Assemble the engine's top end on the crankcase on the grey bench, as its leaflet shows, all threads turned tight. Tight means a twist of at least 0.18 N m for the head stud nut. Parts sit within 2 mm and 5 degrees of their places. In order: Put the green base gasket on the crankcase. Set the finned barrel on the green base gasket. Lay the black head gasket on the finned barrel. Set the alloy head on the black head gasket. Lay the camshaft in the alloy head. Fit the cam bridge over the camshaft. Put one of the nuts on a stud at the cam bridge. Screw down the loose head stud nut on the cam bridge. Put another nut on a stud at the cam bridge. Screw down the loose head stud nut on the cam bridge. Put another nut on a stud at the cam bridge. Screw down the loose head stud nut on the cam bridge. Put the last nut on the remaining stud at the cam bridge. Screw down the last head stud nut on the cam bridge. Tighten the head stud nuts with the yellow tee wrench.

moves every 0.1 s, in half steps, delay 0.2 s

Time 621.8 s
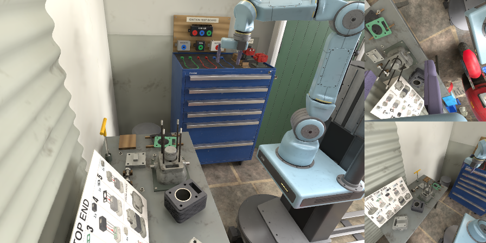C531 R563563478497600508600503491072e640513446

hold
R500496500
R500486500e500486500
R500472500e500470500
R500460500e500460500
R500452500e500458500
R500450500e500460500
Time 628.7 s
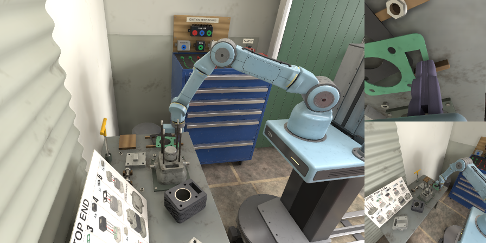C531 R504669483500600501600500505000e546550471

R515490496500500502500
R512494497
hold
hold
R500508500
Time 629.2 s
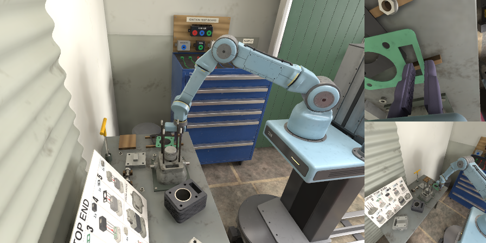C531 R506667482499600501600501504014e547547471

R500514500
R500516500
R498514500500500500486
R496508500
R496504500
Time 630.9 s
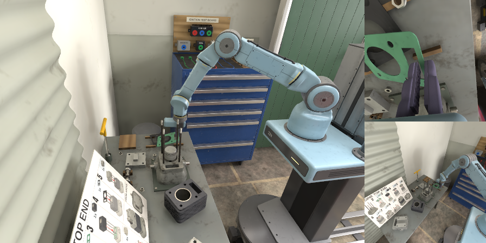C531 R505655482499600501600501504006e551537470

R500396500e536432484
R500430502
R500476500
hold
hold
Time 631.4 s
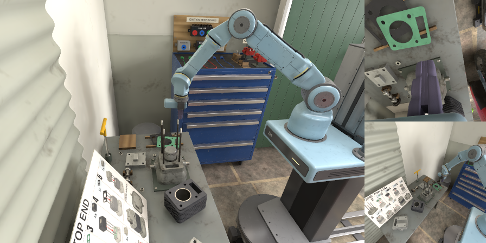C531 R505634482499600501600501504000e558523467

R500500500500498500514
R500502502504492502500
R500504504510484503500
R500504504517476506500
R497506506521466509500
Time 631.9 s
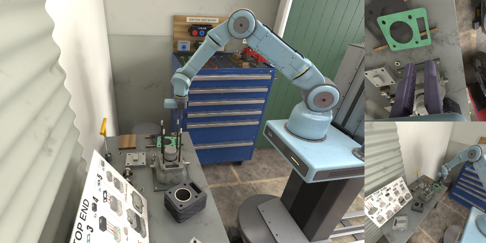C531 R505635482498600503600502508014e558523467

R497508506523460509500
R495508507527456509500
R495508507529454512500
R495508507527454513500
R495508507522454515500
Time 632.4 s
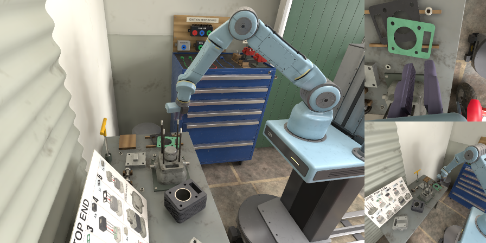C531 R504637484483596524588503548014e557522455

R493508505520454517500
R494508503518454518500
R494508503516454520500
R494508503514452520500e484528464
R492508501514450520500e484530484
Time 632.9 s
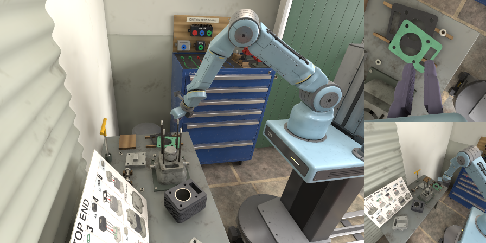C531 R503639485460587529562503578014e554524443

R492506501511450522500
R494508499507450521500
R496508500504450519500
R496508498502448516500
R497508496500448514500
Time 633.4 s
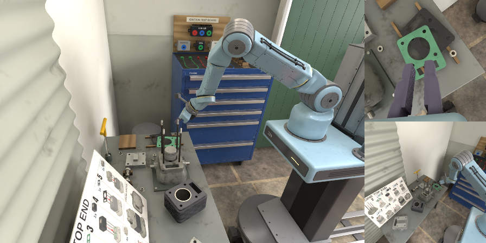C531 R501641486433574509515501599014e549533443

R496508498498446514500
R496508498499446512500
R498508498499448510500
R500508496497448508500
R502510496497446506500
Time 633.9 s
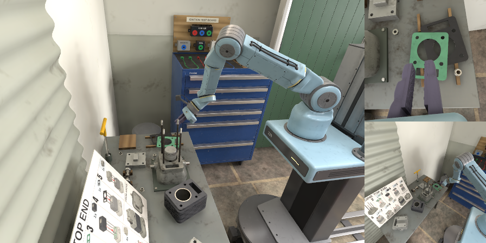C531 R500643485429566477469500595014e548538456

R502510498500446504500
R504510499500446502500
R504510499500446500500
R506512501502446500500
R506512501502446498500
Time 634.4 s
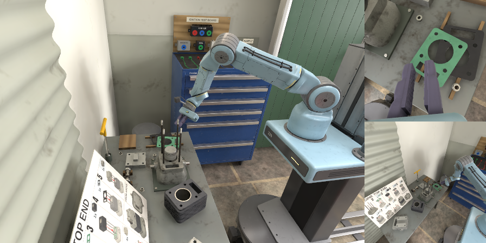C531 R501646484451564441423499563014e546549469

R506510501504448499500
R506512503506448499500
R508512503506448499500
R506510503504454499500
R504510502504462500500
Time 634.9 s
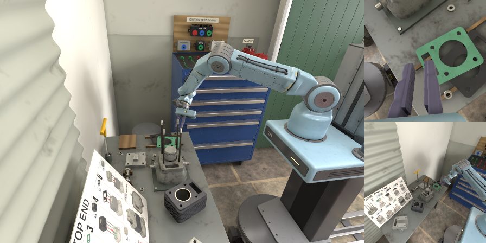C531 R503649485487567427401499517014e544560473

R504518502502474500500
R502522500502488500500
R500516498
R498504498500500500500
hold
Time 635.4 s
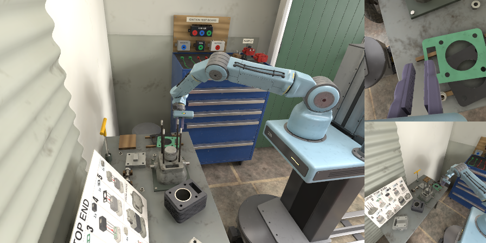C531 R504653485502569428400499496014e544566474

hold
R501518492
R502538484500500498500
R503552478
R501552478500500498500
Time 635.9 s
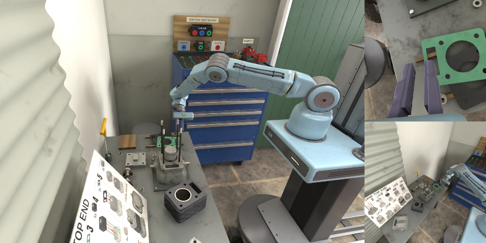C531 R504657483503569428400500496014e543570474

R502544484
R501534492
R500522500
R502518500500500500486
R504508500
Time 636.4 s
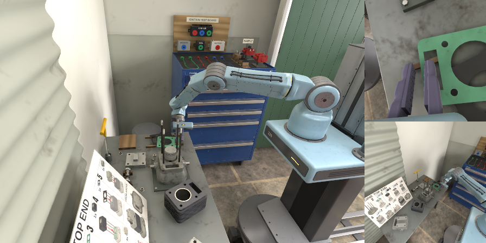C531 R504668480503569428400501496014e542577472

R504502500
hold
R502500500
hold
hold
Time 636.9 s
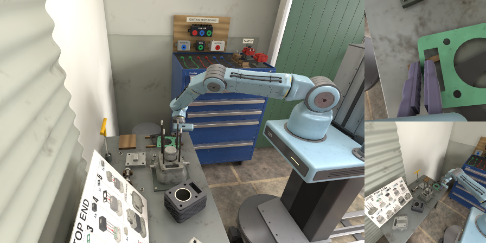C531 R505669480503569428400501496006e542579472

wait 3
R500474500500502500500
R498446500500506500500
R496420500500516500500
R496408500500526500500
R496396501500532500500e513398477
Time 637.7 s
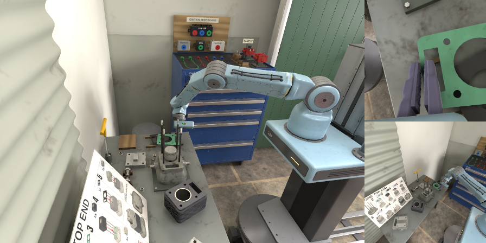C531 R505661480500569428400501500006e542568471

R496392502500534500500
R494392501498534500500
R496394500498532500500
R496394501500532500500
R496394502500532500500
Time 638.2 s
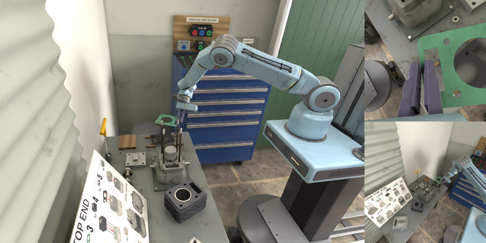C531 R504636480480569430404500528006e547545466

R494396501498532500500
R495404493500534500500
R493438459500534500500e534438438
R492476420500532500500
R490498400500532500500
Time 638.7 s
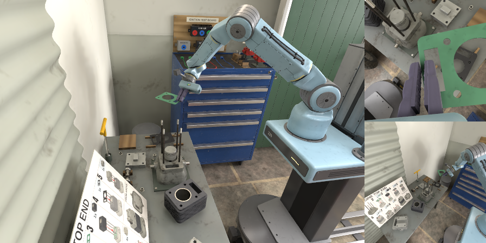C531 R503607480459568440418500557006e559520459

R493500394500534500500
R495500395500534500500
R494500399502534500500
R494500401502534500500
R495500397500534500500e540490406
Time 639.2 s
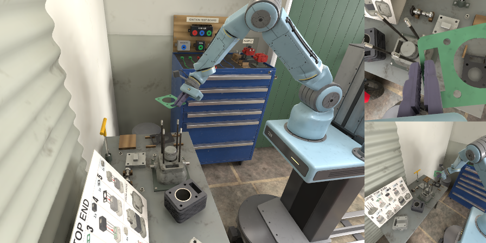C531 R500604451440568457443501582006e568508431

R495500395500534500500
R494502399500532500500
R494506405500530500500
R496514421502526500500
R498524449502518502500
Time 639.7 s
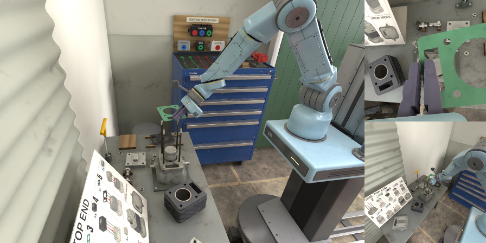C531 R499604426431568476468501595006e578507411

R499528478500508502500
R499520494
hold
hold
R500502502
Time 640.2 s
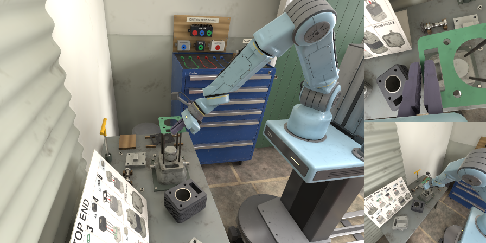C531 R498609414427567486482501598006e581512396

hold
R500506500502500500500
R500510498
R500512498
R500512500
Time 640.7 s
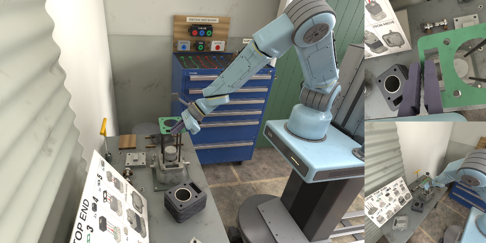C531 R498610414427567486482500598006e580513396

hold
hold
hold
R500518500508500501500
R500538500514500502500
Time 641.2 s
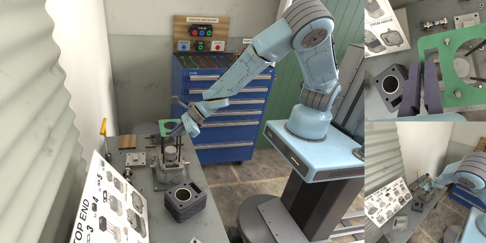C531 R498612414427567487482500598006e579515395

R500550498512500501500
R502550500506500501500
R502552500
R500554500
R500554500
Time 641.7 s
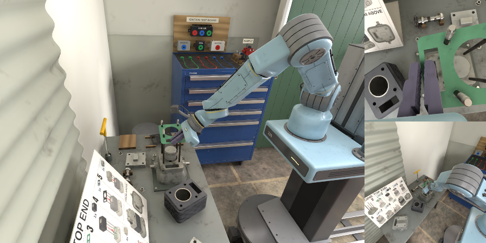C531 R498621414427568492482492598006e577524387

R500552500
R500552500
R500552500
R500552500
R502552500
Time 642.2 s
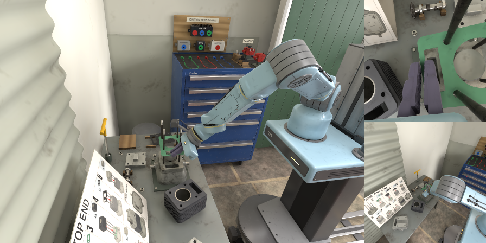C531 R498638414427568492482492598006e570541382

R500546500
R500538500498500500500
R500528500492500499500
R500518500488500499500
hold
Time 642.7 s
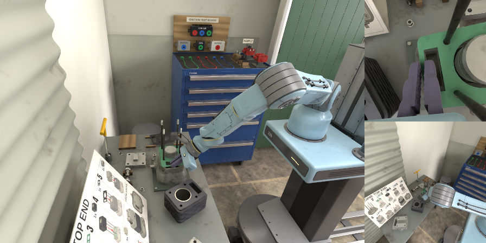C531 R498649413427568491482492598006e567551380

R500502500
hold
hold
R500500500500500500510
R500500500500500500507
hold
